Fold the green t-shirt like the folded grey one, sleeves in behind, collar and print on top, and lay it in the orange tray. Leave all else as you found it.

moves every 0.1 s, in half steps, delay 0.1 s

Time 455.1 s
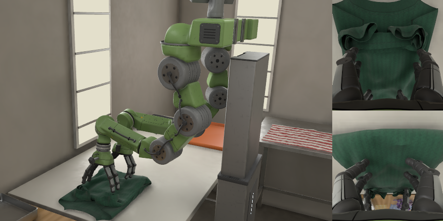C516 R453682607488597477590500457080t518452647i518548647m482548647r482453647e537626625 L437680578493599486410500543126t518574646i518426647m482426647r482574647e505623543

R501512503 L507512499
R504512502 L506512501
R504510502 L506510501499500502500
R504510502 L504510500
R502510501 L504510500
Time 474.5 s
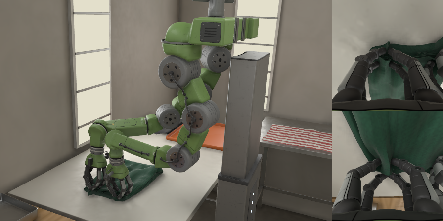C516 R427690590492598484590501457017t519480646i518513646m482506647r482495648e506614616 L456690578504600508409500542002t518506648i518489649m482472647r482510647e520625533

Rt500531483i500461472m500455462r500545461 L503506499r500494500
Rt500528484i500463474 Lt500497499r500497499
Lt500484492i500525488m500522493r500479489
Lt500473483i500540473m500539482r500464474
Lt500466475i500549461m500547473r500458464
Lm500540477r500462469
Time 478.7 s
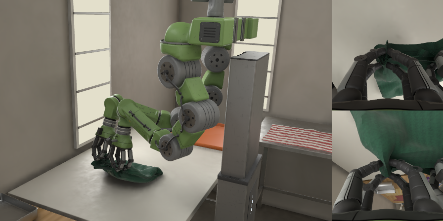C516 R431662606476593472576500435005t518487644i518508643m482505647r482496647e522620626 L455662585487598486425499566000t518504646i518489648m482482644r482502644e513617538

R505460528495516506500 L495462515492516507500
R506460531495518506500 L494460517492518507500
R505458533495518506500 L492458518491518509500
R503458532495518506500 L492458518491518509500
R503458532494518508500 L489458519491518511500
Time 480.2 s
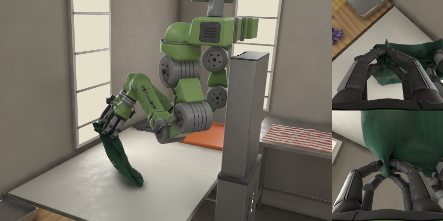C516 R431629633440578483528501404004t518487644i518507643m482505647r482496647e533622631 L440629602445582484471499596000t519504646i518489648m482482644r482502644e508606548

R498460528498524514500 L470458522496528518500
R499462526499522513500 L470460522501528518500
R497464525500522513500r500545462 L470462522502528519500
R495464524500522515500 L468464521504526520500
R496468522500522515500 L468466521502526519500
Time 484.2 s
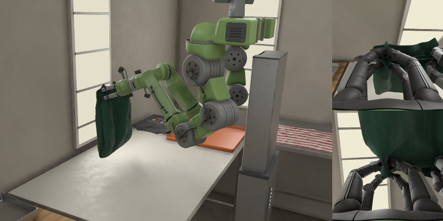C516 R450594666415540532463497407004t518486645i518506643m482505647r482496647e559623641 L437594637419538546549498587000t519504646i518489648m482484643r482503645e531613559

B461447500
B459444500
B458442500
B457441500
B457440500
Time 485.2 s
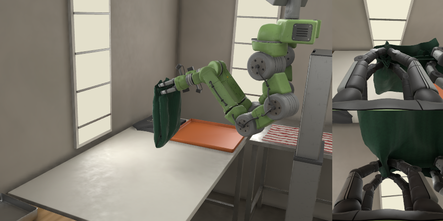C516 R516594701414540532463497407004t518486645i518506643m482505647r482496647e625623677 L503594673419537546549498587000t519504646i518489648m482484643r482503645e596613595

B461446500
B463449500
B464452500
B467456500
B471461500
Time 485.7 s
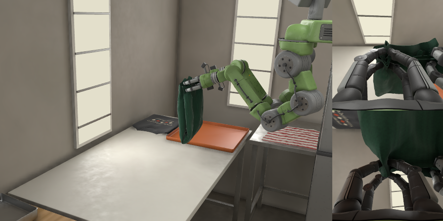C516 R547595718414540532463497407004t518486645i518506643m482505647r482496647e655623694 L534594690419537546548498587000t519504646i518489648m482484643r482503645e627613612

B475465499
B478469500
B481475500
B486480500
B490486500
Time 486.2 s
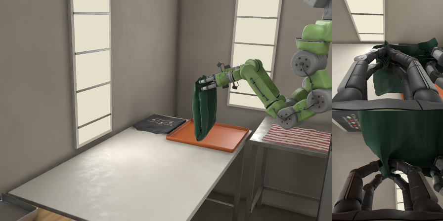C516 R567594729414540532463497407004t518486645i518506643m482505647r482496647e675623704 L554594700419537546548498587000t519504646i518489648m482484643r482503645e646613622

B494492500
hold
hold
hold
hold
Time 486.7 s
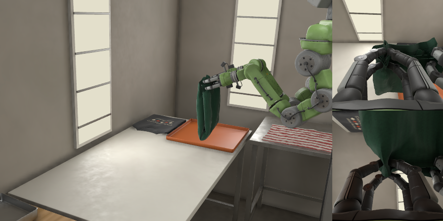C516 R571594731414540532463497407004t518486645i518506643m482505647r482496647e679623707 L558594702419537546549498587000t519504646i518489648m482484643r482503645e651613624

hold
hold
hold
hold
hold
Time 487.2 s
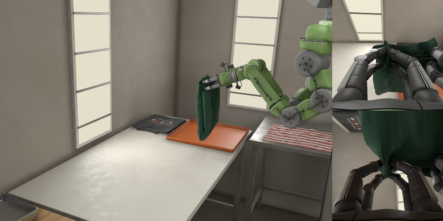C516 R571594731414540532463497407004t518486645i518506643m482505647r482496647e679623706 L558594702419537546549498587000t519504646i518489648m482484643r482503645e651613624

hold
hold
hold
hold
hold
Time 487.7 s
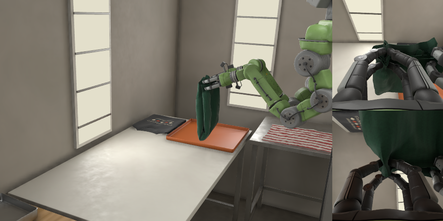C516 R570594731415540532463497407004t518486645i518506643m482505647r482496647e679623706 L557594702419538546549498587000t519504646i518489648m482484643r482503645e651613624

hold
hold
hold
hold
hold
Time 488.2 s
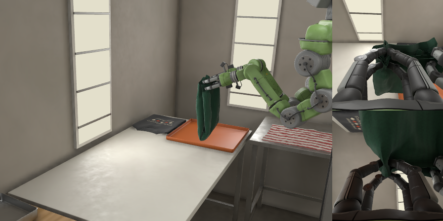C516 R570594731414540532463497407004t518486645i518506643m482505647r482496647e679623706 L557594702419538546549498587000t519504646i518489648m482484643r482503645e651613624

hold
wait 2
R498498508 L498498508
R493496519502502501500 L493496519500502500500
R490496526502504501500 L491496524502504501500
R489496528 L488496525
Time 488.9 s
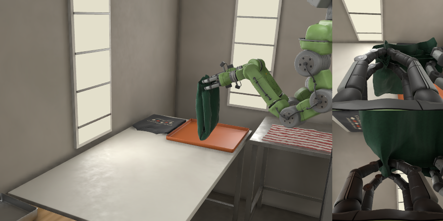C516 R570594733415540533463497407004t518486645i518506643m482505647r482496647e678623707 L557594704420538546549498587000t519504646i518489648m482484643r482503645e649612626

R490494531502504501500 L488496530503504499500
R489494533503504499500 L488494532
R489494534503504499500 L488492532502504501500
R488494536502504501500 L486494535502504501500
R486494540502506501500 L486494540502506501500r500461467
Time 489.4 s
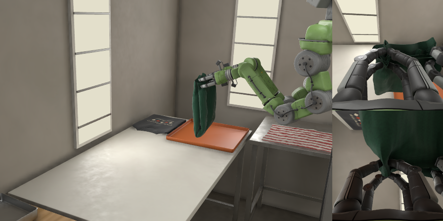C516 R566593741416540536460499408004t518486645i518506643m482505647r482496647e674621709 L553593712421537549551496586000t519504646i518489647m482484643r482503645e645611632

R485494542502506501500 L485494542
R484494543504506502500 L483494541502506501500
R484494545 L483494543503506499500
R484492545503506499500 L482494544503506499500
R483494547503506499500 L483492547502506501500
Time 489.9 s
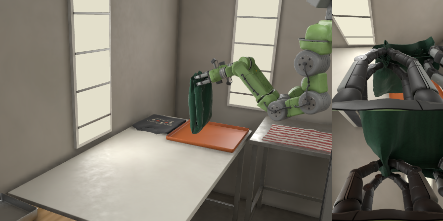C516 R561592753417539540456500410004t518486645i518506643m482505647r482496647e669620713 L548592724423536553555495583000t519504646i518489647m482484643r482503645e639608639

R482496549504506500500 L482492549502506501500
R484494550504506502500 L482494549502506501500
R484494550504506502500 L482494549504506500500
R482494549504506502500 L482494549504506500500
R482494549504506500500 L480494548504506502500
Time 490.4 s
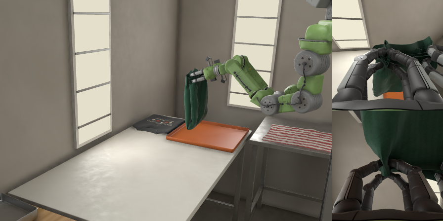C516 R556592765419538545452502412004t518486645i518506643m482505647r482496647e663617718 L543591736426536557559493581000t519504646i518489647m482484643r482503645e632604648

R482494549502506501500 L480494548502506501500
R482494549504506502500 L482496549502506501500
R482494549504508502500 L482494549504506502500
R483496547504508502500 L482494549504506502500
R485496548504506502500 L483494547504506502500
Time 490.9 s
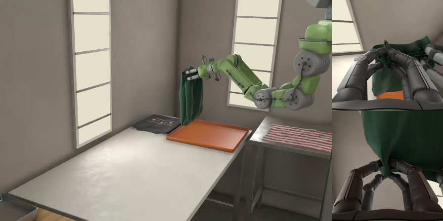C516 R551591779421536550448504415004t518486645i518506643m482505647r482496647e657613723 L537591750429534561563491578000t519504646i518489647m482484643r482503645e626599656

R485494546504506502500 L484496545
R484494543504506502500 L484496543504504502500
R485494542504506502500 L485494542504506502500
R486496540504504502500 L486494540504506502500
R488496536504504502500 L487494538
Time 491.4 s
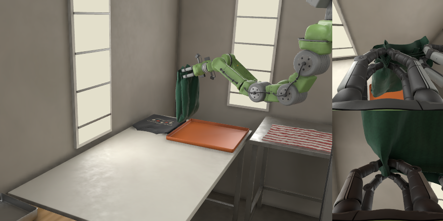C516 R545590793424533555443506418003t518486645i518506642m482505647r482496647e652609729 L532590764431532565566490574000t519504646i518489647m482484643r482503645e621593664

R489496534504504502500 L488496536502504501500
R489496533502504501500 L489496533502506501500
R490496531502506501500 L488496530
R491496529 L489496528502504501500
R491496524502504501500 L491496524
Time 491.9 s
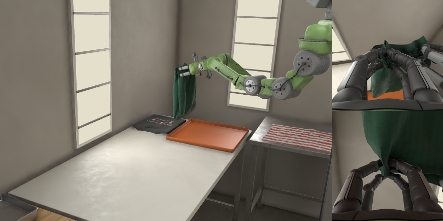C516 R541590803426531559440507420003t518486645i518506642m482505647r482496647e649605733 L528590774434531568569489572000t519504646i518489647m482484643r482503645e616585671

R492494523504504502500 L493496521504502502500
R493498519 L493496519
R498496510 L498498510502502501500
hold
hold
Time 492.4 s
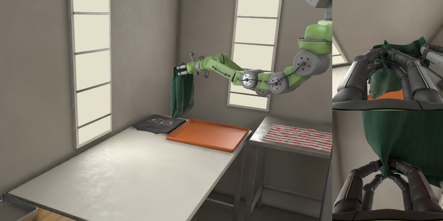C516 R539590809427530561438507422003t518486645i518506642m482505647r482496647e647602736 L525589781434529570570489570000t519504646i518489647m482484643r482503645e613579675

hold
hold
hold
R502496496 L501498494
R501496494 L501496489
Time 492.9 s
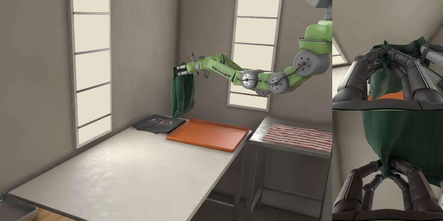C516 R539589809427530561438507422003t518486645i518506642m482505647r482496647e647602736 L526589781435529570570489570000t519504646i518489647m482484643r482503645e613580675

hold
R501496494
L501496494
hold
hold
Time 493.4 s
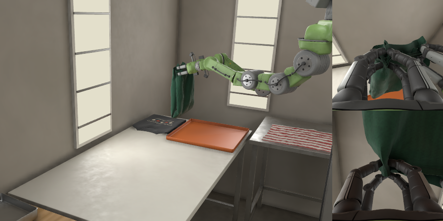C516 R539589809427530561438507422003t518486645i518506642m482505647r482496647e646602735 L525589780435529570570489570000t519504646i518489647m482484643r482503645e613580675

hold
hold
hold
hold
hold
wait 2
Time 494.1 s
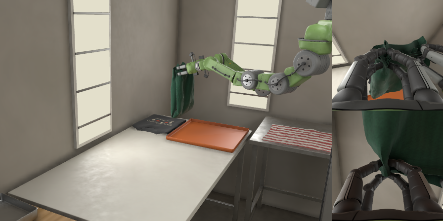C516 R539589809427530561438507422003t518486645i518506642m482505647r482496647e646602735 L525589780435529570570489570000t519504646i518489647m482484643r482503645e613580675

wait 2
R502504496e497506501 L503504495e497502503
R502520496e497520501 L503518495e497516503
R502536496e497534501 L503538495e497532503
R502548496e500542500 L502548496e497540501
R501550498e500544500 L502550496e497542501
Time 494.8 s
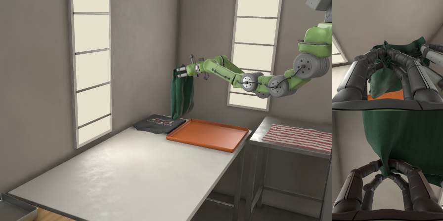C516 R539594809427530561438507422003t518486645i518506642m482505647r482496647e646606735 L525594780435529570570489570000t519504646i518489647m482484643r482503645e613584675

R502546496e497542501 L502544496e497540501
R503540497e497540501 L503540495e497540503
R503536497e497538501 L503536495e497538503
R503536497e497538503 L503534495e497536503
R502532496e495536502 L503530495e495534502
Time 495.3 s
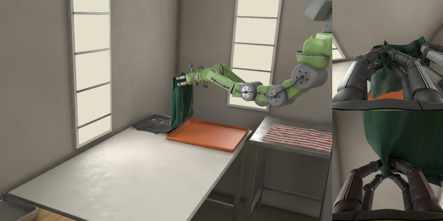C516 R539606809427530561438507422003t518486645i518506642m482505647r482496647e647618735 L525607780435529570570489570000t519504646i518489647m482484643r482503645e613596674

R502522496e494530504 L503522495e495528502
Le495512502
hold
hold
hold
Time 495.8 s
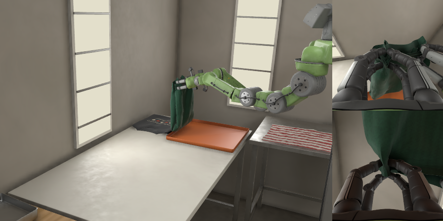C516 R539611809427530561438507422003t518486645i518506642m482505647r482496647e646625735 L525611780435529570570489570000t519504646i518489647m482484643r482503645e613602674

hold
hold
R501498498
hold
hold
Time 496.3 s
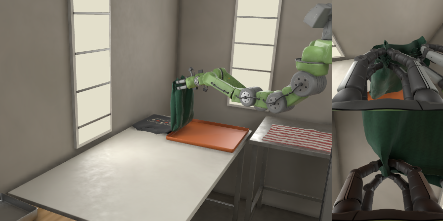C516 R539611809427530561438507422003t518486645i518506642m482505647r482496647e646624735 L525611780435529570570489570000t519504646i518489647m482484643r482503645e613602674

R507504494 L507504494
R512510492 L510510492499502502500
R515514491501502503500 L514516489
R516516490 L517514488501500503500
R517518488 L518516489
